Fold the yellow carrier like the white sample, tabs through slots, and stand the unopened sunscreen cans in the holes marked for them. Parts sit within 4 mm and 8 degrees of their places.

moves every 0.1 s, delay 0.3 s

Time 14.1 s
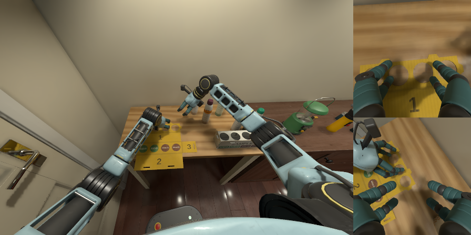C548 R509618372453587514543509590054t519465618i519535618m481535618r481465618e579585303 L475644364506587548599499490074t519546632i519456632m481455633r481543632e439603268 E488548

L488498474502524497500
L488498474502524497500
L489498474502524497500
L489498474502523497500
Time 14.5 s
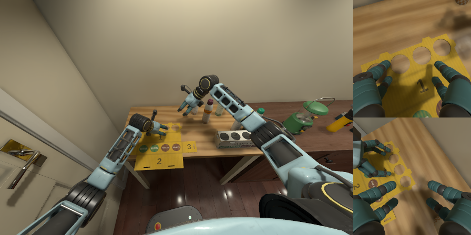C548 R510618372453587513543509590054t519465618i519535618m481535618r481465618e579585303 L472644355522586547593497462086t519551631i519449631m481449631r481551631e429608260 E488548

L489498475503523497500
L489498475503524497500
L489499475502524497500
L489498475502524497500
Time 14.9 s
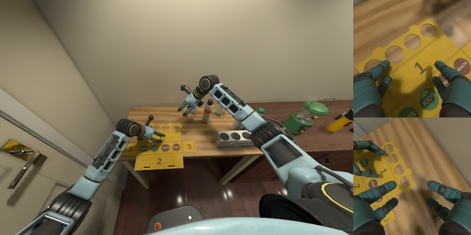C548 R510618372453587514543509590054t519465618i519535618m481535618r481465618e579585303 L468643347537583541578496438086t519551631i519449631m481449631r481551631e420609254 E488548

L489499474502524497500
L489498474502524498500
L489498474503524498500
L489498475503524497500
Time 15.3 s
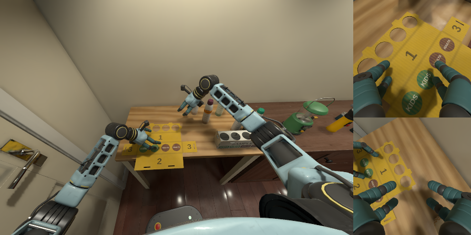C548 R510618372453587514543509590054t519465618i519535618m481535618r481465618e579585303 L465643338550581531558496418087t519551631i519449631m481449631r481551631e413608249 E488548

L490498475502524497500
L490498475502524497500
L491498477502522498500
L493499484501516498500
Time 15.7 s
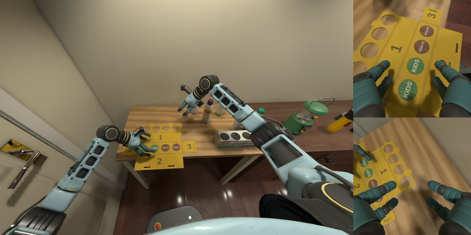C548 R510618372453587514543509590054t519465618i519535618m481535618r481465618e579585303 L462642329559579519532498405087t519551631i519449631m481449631r481551631e407606245 E488548

L497499491
hold
hold
hold
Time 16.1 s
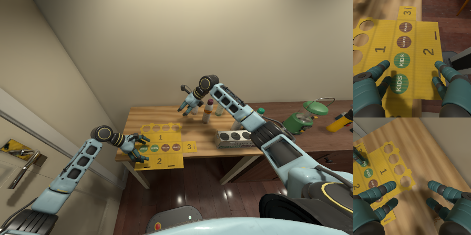C548 R510618372453587514543509590054t519465618i519535618m481535618r481465618e579585303 L459642321564577505507500400087t519551631i519449631m481449631r481551631e404605244 E488548

R479506497 L498508498500499500500
R458513496 L496516498
R441517495 L496518498
R437518496 L497514498501500500500
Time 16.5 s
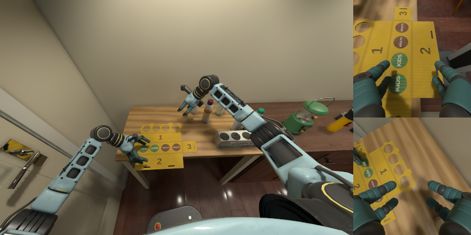C548 R510618372453587514543509590054t519465618i519535618m481535618r481465618e579585303 L459642320564576502504500400087t519551631i519449631m481449631r481551631e404604245 E488548

R436519495 L500507497506500501500
R437519495 L500503495511500501500
R436519495 L500501494516499501500e490501476
R439518495501500500500 L500498493520500501500
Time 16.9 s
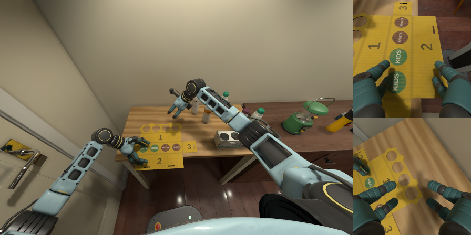C548 R493623372453587513543510590054t519465618i519535618m481535618r481465618e567586306 L458646320565576503505500400087t519551631i519449631m481449631r481551631e404605244 E488548

R457512496 L500498491523500501500
R479506498 L500498491523500501500
R494507501497500500500 L501499494516500501500
R501511501494500500500
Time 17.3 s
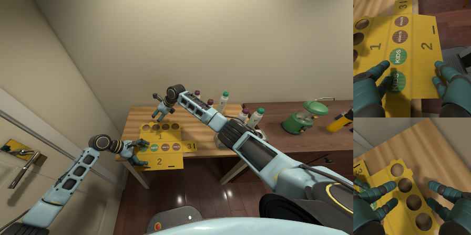C548 R471630370453587513543510590054t519465618i519535618m481535618r481465618e549585307 L458646319564575516505517402087t519551631i519449631m481449631r481551631e401605236 E488548

R501511495494500501500 L501501499503500500500
R502509488 L501501500
R502506482
R502503481 L501501500499500500500m500501501
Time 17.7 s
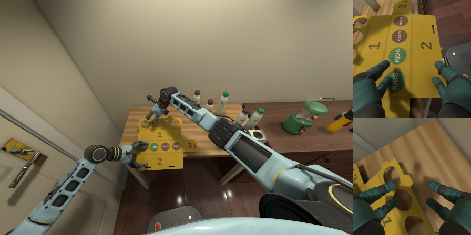C548 R465633371453588510542512590054t519465618i519535618m481535618r481465618e541582307 L458646318563571531505537407087t519551631i519449631m481448631r481552631e399605228 E488548

R502500484501498500500 L501502502493500500500
R502497487502497500500 L501504505486500499500m500502501
R502496489503496501500 L501505507481500499500
R502495489503496501500e512503500 L501506507478500499500m500501500
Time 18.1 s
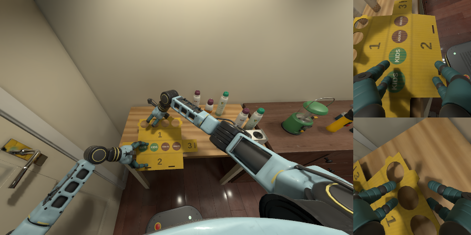C548 R466636366453588508543515589054t519465618i519535618m481535618r481465618e544586305 L458646317563571532505537407087t519551631i519449631m481448631r481552631e399605227 E488548

R502495490503495501500m500498499 L501507507477500499500r500498500
R501493489503495501500 L501507506478500499500
R503487484503492501500 L501507504484500499500r500497501
R504480478503489501500m500498499 L501507501m500499500r500496501
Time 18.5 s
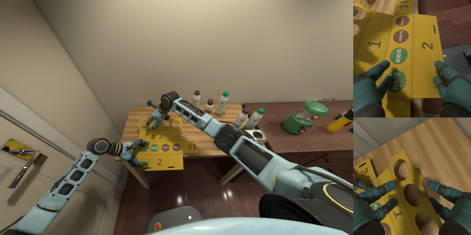C548 R466635362452587509539512591054t519465618i519535618m481537619r481465618e549589305 L457647319564575517505518402087t519551631i519449631m481450632r481554631e401605236 E488548

R505478474503487501500 Lr500495501
R505477475502487501500t500506495i500494495m500499500r500506495 Lm500498501r500495501
R504471483502490501500t500504499i500493499m500493499r500507499 Lr500495501
R505464492502494500500t500509498i500485496m500484496r500515496 L501507499r500494501
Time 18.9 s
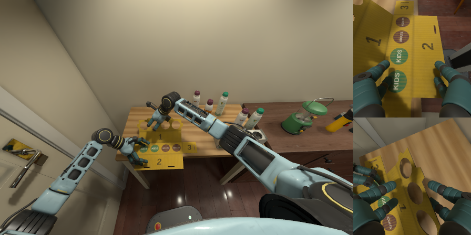C548 R467631357450586508530508595054t519465618i519535618m481536618r481465618e553590305 L457647321564576503505500400087t519551631i519449631m481450631r481554631e403605245 E488548

R510470493506495498500t500512497i500480493m500475490r500520493 L501499499m500498501
R517483486511495497500m500479491 L497490501t500494500i500506500m500507501r500491501
R525499475516494496500t500509494i500488492m500487491r500512492 L481487508498500493500t500488500i500512500m500513500r500487500
R529508466519493496500t500493499i500513501m500513501r500487501 L463487515500499486500t500488500i500512500m500511500r500489500
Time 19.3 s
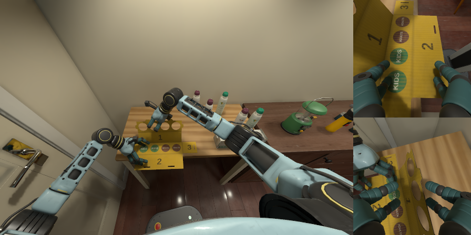C548 R468621350448585505518505598042t519470616i519528616m481532618r481472616e558590305 L457647321564577503505501400087t519551631i519449631m481449631r481553631e403605245 E488548

R525515461519493495500 L450491518502499482500t500488500i500512500m500511500r500489500
R515520458517494495500t500491502i500515504r500485504 L448493520503500481500t500488500i500512500m500511500r500488500
R498526458514496496500 L462495515503500487500t500488500i500512500m500512500r500488500
R482530457511499498500m500503501e494517487 Lt500489500i500512500m500512500r500489500
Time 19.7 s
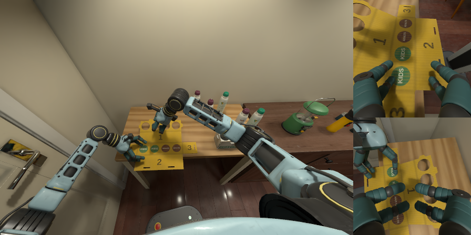C548 R476618343451586516511488599017t519480611i519514609m481513609r481486609e569591301 L452643322569572502505498400068t519542631i519457631m481458631r481542631e402603245 E488548

R470533456509501499500 Lt500494499i500509499m500509498r500491498
R464533455508502500500 L500499499500500500500t500497500i500504500m500504500r500496500
R462534455508502499500 Lt500493498i500510497m500511497r500489497
R461534455508502499500 Lt500486496i500520494m500520494r500480494
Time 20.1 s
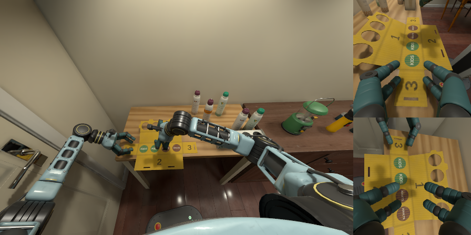C548 R477626329454584530506469595040t519472613i519528613m481528612r481472613e575597296 L438641328581559504505500400042t519528631i519470631m481470631r481529631e402600250 E488548

R461534455508502500500 Lt500497499i500505499m500505499r500495499
R464532457508502500500e463517479 Lt500505502i500494502m500494502r500507502
R475522470 L501500499
R488511484 Li500492502r500509502
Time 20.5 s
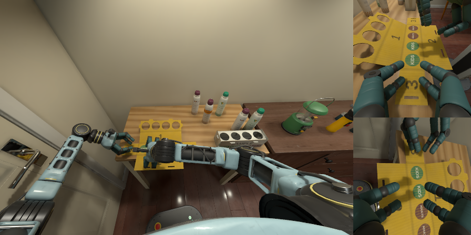C548 R464638314456581539507460591040t519472613i519528613m481529613r481472613e564605290 L438641329581559504505500400023t519520629i519480629m481481629r481519629e402600250 E488548

hold
hold
hold
hold
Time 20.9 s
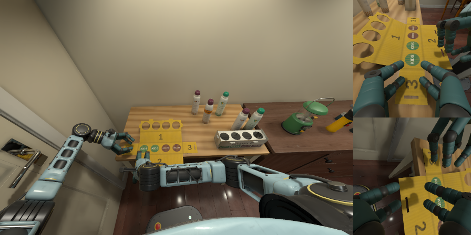C548 R455646304457578546509453588040t519472613i519528613m481529613r481472613e554609285 L438641329581559504505500400032t519524631i519476631m481477631r481524631e403600251 E488548

hold
hold
R503500500 L502499499
hold
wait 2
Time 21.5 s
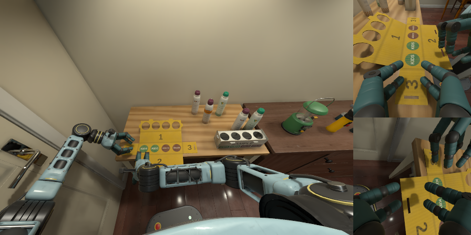C548 R454647303457578545509454588040t519472613i519528613m481529613r481472613e554609284 L438641329581559504505500400033t519525631i519475631m481475631r481525631e402600250 E488548

hold
R501509499504502498500 L501508498500501500500
R500517499509504496500 L501515498
R500523498511506494500 L501519498500501500500
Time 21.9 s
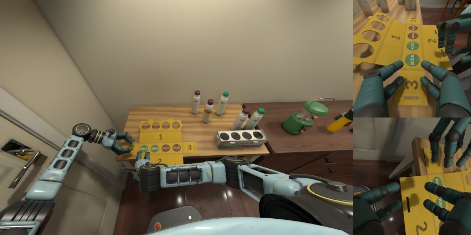C548 R455647303457578545509454588040t519472613i519528613m481529613r481472613e554609284 L438641329581559504505500400033t519525631i519475631m481475631r481525631e402600250 E488548

R500523500511506494500 L501516499
R500516512508504496500 L501510499
R500506524
R499492521499500500500e500494511 Lr500500501
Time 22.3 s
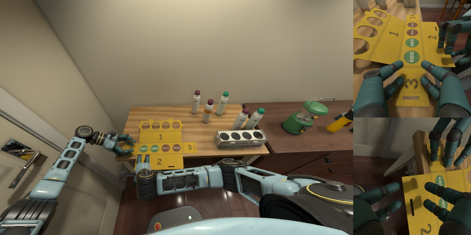C548 R455653304464576555511445583040t519472613i519528613m481529613r481472613e552610282 L438646328581558503504500400033t519525631i519475631m481476631r481525631e404601251 E488548

R500482510495499501500e503494512 L500509500
R499476503493498502500 L500509499
R499476504492497502500 Lm500499501r500500501
R499478508492496502500
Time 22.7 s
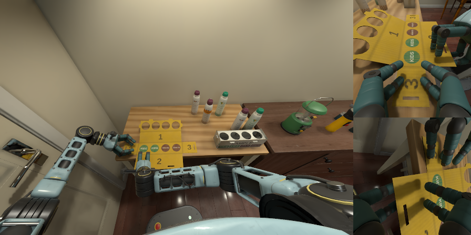C548 R454654310467574558511442580041t519471613i519528613m481529613r481472613e548610283 L438646329581558504504501400033t519525631i519475631m481475631r481525630e403601253 E488548

R499479511492496502500t500501499
R499481514492496502500 Lm500498501
R498482516492496502500
R498485519492496502500 Lr500500502
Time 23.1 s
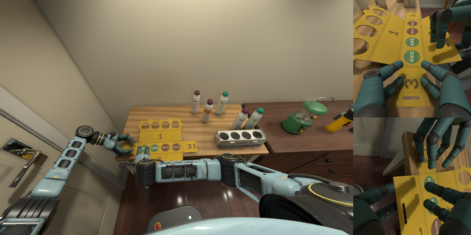C548 R454646312463578550509449586042t519470614i519528613m481529613r481472613e550608287 L438646329581558503504500400033t519525631i519475631m481476631r481525631e403601253 E488548

R498487521492496503500t500502498
R499490522492496503500
R499493522492496503500 Lm500498501
R499496522491497502500
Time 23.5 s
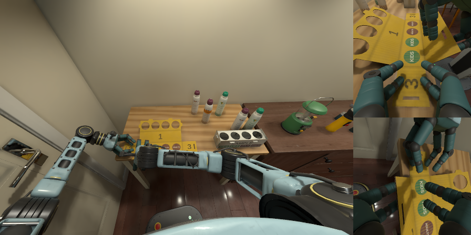C548 R453640317459582541506458590042t519471614i519528613m481529613r481472613e551606290 L437646329581558503504500400033t519525631i519475631m481475631r481525631e403601253 E488548

R498498520491497502500e500491510
R499500520491498502500e499491510
R499502520491498502500 Lm500498501
R499505519491498502500t500499501
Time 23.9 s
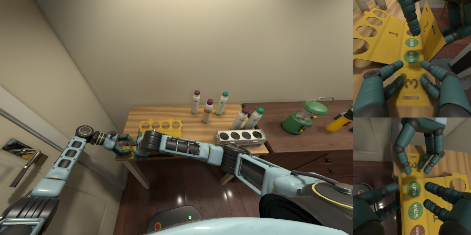C548 R453638324455584531503467594040t519472612i519528613m481529613r481472613e552603294 L437646329581558503504500400033t519525631i519475631m481475631r481524631e403601253 E488548

R498507519491498502500 Lr500502501
R499508518491498502500
R498509517491498503500
R499511516491498503500
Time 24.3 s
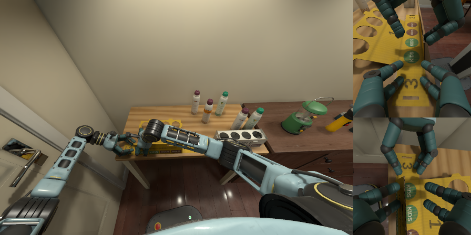C548 R452639330452586520501478597040t519472612i519528613m481529613r481471613e551600297 L437646329581558503504500400033t519525631i519475631m481475631r481524631e403601253 E488548

R499509514491498503500t500493505i500507505m500507505r500493505
R499493510r500491506
R499475506497499501500m500506504r500491506
R501465511498499500500r500493504 Lr500502501
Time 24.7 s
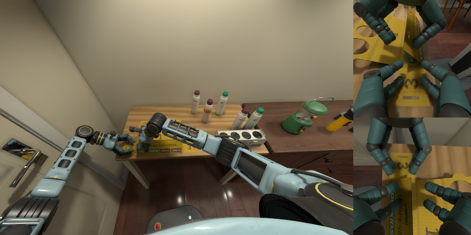C548 R452642335449586509499489599041t519471613i519528613m481529613r481471613e549599298 L437646329581558503504500400033t519525631i519475631m481475631r481525631e403601253 E488548

R503465520497499499500
R504471535495499498500
R506477547494500498500r500501500 Lm500497501
R505483550493502500500r500503499
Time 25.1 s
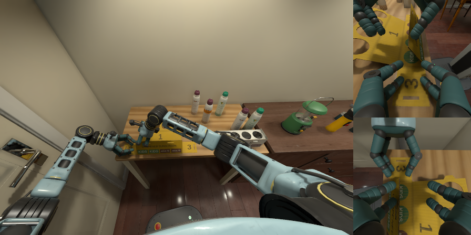C548 R452634338448585504498494600054t519465618i519535617m481535618r481461620e548596300 L437646329581558503504500400033t519525631i519475631m481475631r481525631e403601253 E488548

R503488546494506501500r500504498
R501495537496511503500
R498500528498516504500
R496505523499520505500r500501499
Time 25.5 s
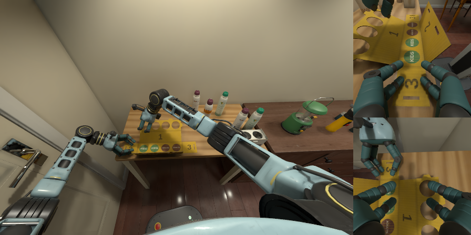C548 R454626353449586498499502600054t519465618i519535618m481535618r481462620e541586305 L437646329581558503504500400033t519525631i519475631m481476631r481525631e403601253 E488548

R495507520499521505500 Lm500496501
R494508519499521505500
R494510519499521505500
R495518517500518505500
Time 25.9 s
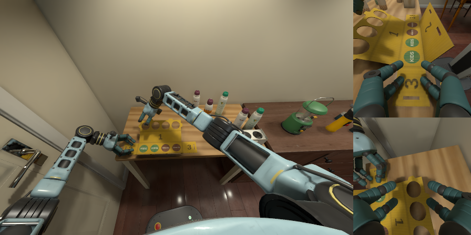C548 R453626363445584505517506598054t519465618i519535618m481535618r481465618e537582306 L437646329581558503504500400033t519525631i519475631m481476631r481525631e403601253 E488548

R496524515500514504500 Lm500495501
R497521509500509502500
R499512505
hold
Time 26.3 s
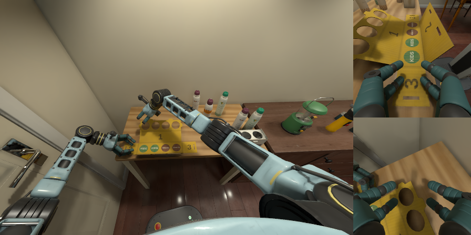C548 R451630370443580517539509592054t519465618i519535618m481535618r481465618e535583305 L437646329581558503504500400033t519525631i519475631m481476631r481525631e403601253 E488548

hold
hold
hold
hold
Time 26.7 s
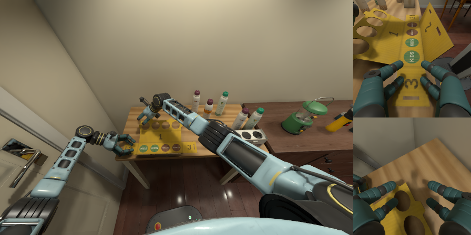C548 R451634372443580520544509589054t519465618i519535618m481535618r481465618e533583304 L437646329581558503504500400033t519525631i519475631m481475631r481525631e403601253 E488548

R499501501
R498501501
R498501501 Lm500495502
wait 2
Lr500502500
Lm500494501
